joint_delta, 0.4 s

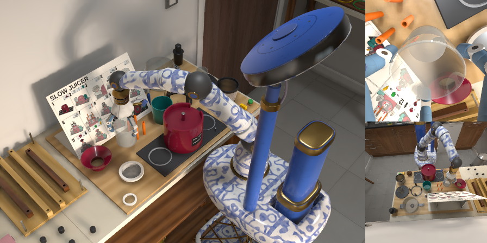R joints -46 36 -25 79 16 68 -102, 520 268 139, 1 1 -100, -51 86 0, 88, tips 0 -51 146, 47 27 147, -45 25 147. Torso joints 522. Base. Camera -516 971 1433, 49 -50 -72, -71 -71 0

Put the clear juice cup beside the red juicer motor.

R481401516573451518437485t500508499i488493499m512494499
